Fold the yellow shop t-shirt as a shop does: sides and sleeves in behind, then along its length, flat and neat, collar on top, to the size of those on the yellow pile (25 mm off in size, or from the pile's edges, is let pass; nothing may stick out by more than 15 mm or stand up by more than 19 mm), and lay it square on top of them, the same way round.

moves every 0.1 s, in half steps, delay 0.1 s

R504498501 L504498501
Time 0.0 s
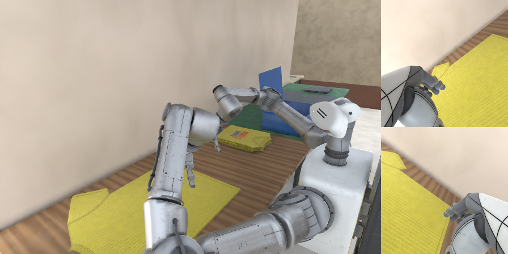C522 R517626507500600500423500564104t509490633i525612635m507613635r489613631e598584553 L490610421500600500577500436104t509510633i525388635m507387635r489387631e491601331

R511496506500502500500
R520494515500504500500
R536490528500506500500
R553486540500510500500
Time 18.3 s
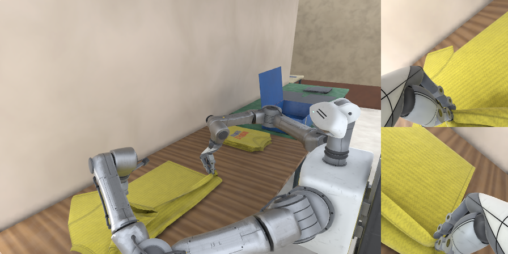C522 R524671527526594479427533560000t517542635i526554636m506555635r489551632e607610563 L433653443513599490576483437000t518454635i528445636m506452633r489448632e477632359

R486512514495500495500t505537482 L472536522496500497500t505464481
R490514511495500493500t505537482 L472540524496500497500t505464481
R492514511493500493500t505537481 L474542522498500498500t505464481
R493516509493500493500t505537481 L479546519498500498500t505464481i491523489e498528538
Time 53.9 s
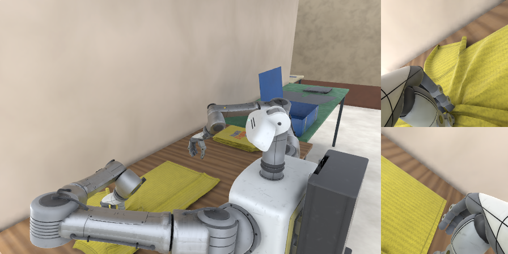C522 R507655542500600500423500564038t514524634i525577635m506578635r489578631e611597548 L419681459500600500591500458001t517461635i525443636m507444636r489442632e419603368

Lt501494500
Lt501492498i498504499m499504498
Lt503478491i496512495m499509495
Lt504465484i494519492m499513493
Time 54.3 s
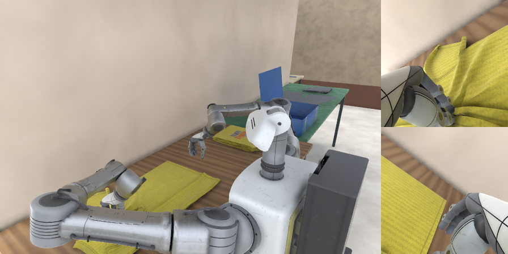C522 R507655542500600500423500564038t514524634i525577635m506578635r489578631e611597548 L419681459500600500591500458000t517460636i526446635m507445637r489448632e419603368

Lt505462481i494521490m499515492
Lt505463481
Lt505462481
Lt505464482
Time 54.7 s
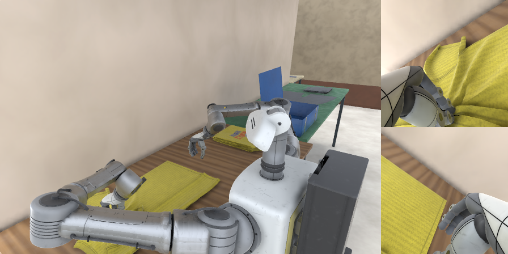C522 R507655542500600500423500564038t514524634i525577635m506578635r489578631e611597548 L420681459500600500591500458000t517457634i525447635m505448636r489448632e419603368

Lt504465482m502510494
Lt504465482
Lt504465482
Lt504465483
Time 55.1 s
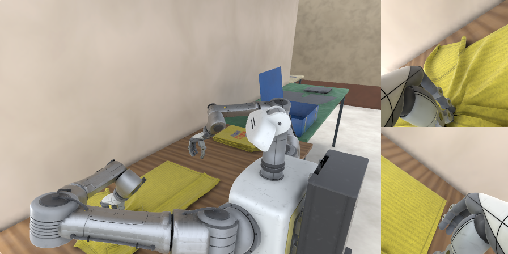C522 R507655542500600500423500564038t514524634i525577635m506578635r489578631e611597548 L420681458500600500591500458000t517456634i526446636m503450635r489450631e419603368

Lt504465483
Lt504468483
Lt503471484
Lt503471484
Lt503471484
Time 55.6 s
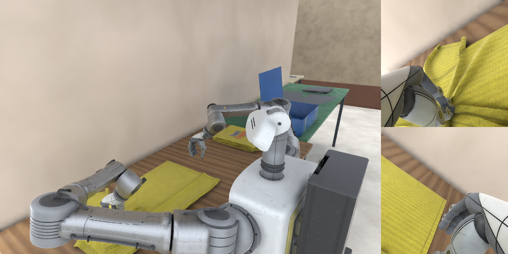C522 R507655542500600500423500564038t514524634i525577635m506578635r489578631e611597548 L420682458500600500591500458000t518451633i526446636m503450635r489450631e419603368

Lt503471484
Lt503471484
L500496498t503471484
L498496500t503471484
L494496501t503471484
L491498503t503471484
L488498502t503471484
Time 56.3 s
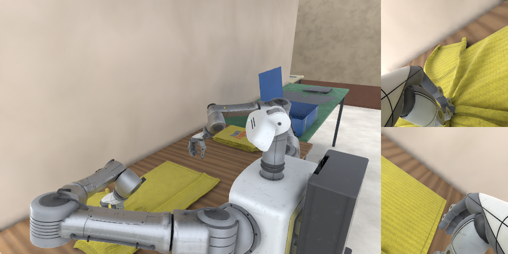C522 R507655542500600500423500564038t514524634i525577635m506578635r489578631e611597548 L419681459500600500591500458000t518451633i526446636m503450635r489450631e419603368

L485500504t503471484
L483500506t503471484
L483498506t503471484
L485498504t503471484
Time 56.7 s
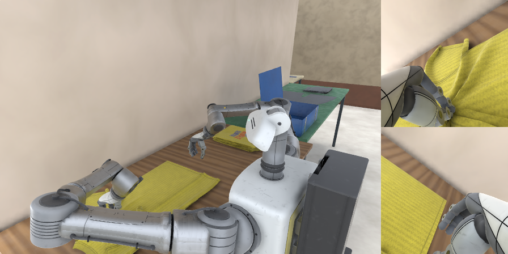C522 R507655542500600500423500564038t514524634i525577635m506578635r489578631e611597548 L416681460500600500591500458000t518451633i526446636m503450635r489450631e419603368

L485498504t503471484
L485498504t503471484
L487498504t503471484
L490498502t503471484
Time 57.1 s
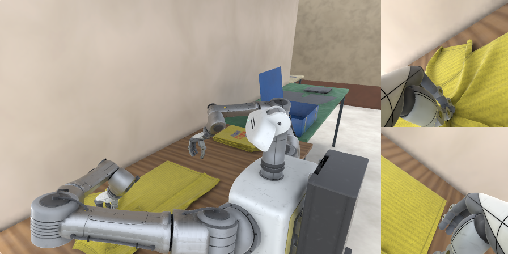C522 R507655542500600500423500564038t514524634i525577635m506578635r489578631e611597548 L412681461500600500591500458000t518451633i526446636m503450635r489450631e419604368

L494498501t503471484
Lt503471484
Lt503471484
Lt503471484
Lt503471484
Lt503471484
Lt503471484
Lt503471484
Lt503471484
Lt503471484
Lt503471484
Lt503471484
Lt503471484
Lt503471484
Lt503471484
Lt503471484
Lt503471484
Lt503471484
Lt503471484
Lt503471484
Lt503471484
Lt503471484
Lt503471484
Lt503471484
Lt503471484
Lt503471484
Lt503471484
Lt503471484
Lt503471484
Lt503472485
L498498500t501484492i496511495m503501498r500492501
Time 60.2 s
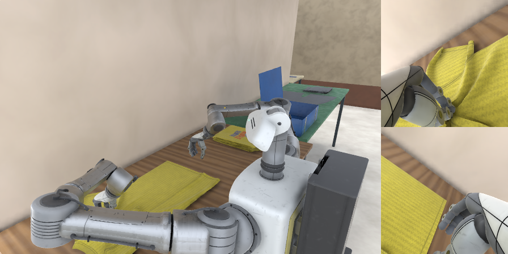C522 R507655542500600500423500564038t514524634i525577635m506578635r489578631e611597548 L411681462500600500591500458000t518451633i526446636m503450635r489450631e419604368

L498496502t498508500i500494499m503487501r500481502
L498494502t496521501i500481500m502479501r500472502
L496494499t496526502i500480499m502479500r500483500
L494496499t496523501i499484500m501485499r500492498
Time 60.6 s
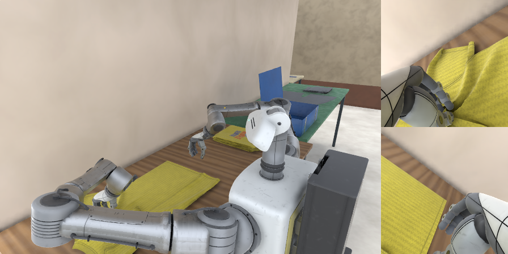C522 R507655542500600500423500564038t514524634i525577635m506578635r489578631e611597548 L410681462500600500591500458002t517457633i526439635m505438635r489432633e419604369

L494496501t498510501m501491500r500497499
L494496501t500502500
L494496501r500498500
L496496501m500500501
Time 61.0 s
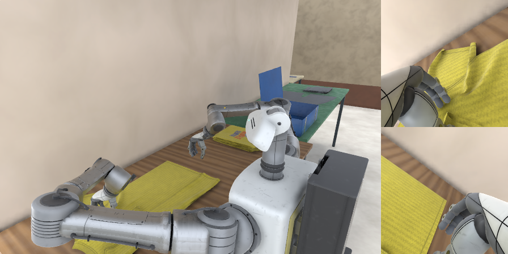C522 R507655542500600500423500564038t514524634i525577635m506578635r489578631e611597548 L408680463500600500591500458039t514477634i525423635m507422635r489422632e419604369

L496496501m500501500
L493496503
L491494505
L487488506e501494508
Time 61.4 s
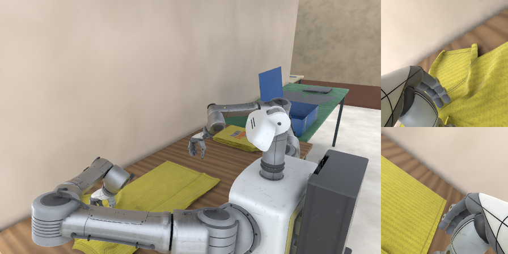C522 R507655542500600500423500564038t514524634i525577635m506578635r489578631e611597548 L407679464500600500591500458037t514476634i525423635m507423635r489422631e419604369

L484484510e502488512
L487482508e501494508
L489480506500504500500
L487470508500508500500
